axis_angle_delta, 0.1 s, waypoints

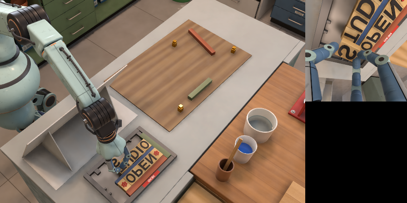R -120 -717 81, -2 -23 -97, -8 -97 23, 30, tips 0 -47 146, 8 6 147, -9 6 147. Base. Camera -477 -1128 1116, 49 37 -79, 61 -79 1

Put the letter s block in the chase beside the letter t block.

position: 0.4 -0.1 0.0; rotation: -0.12 0.80 -0.59 0.4; gripper: 1.5; thumb: 0.0 1.0 -0.2; index: 0.0 -0.5 -0.1; middle: 0.0 -0.7 -0.1
base: -1.9 0.1 0.0
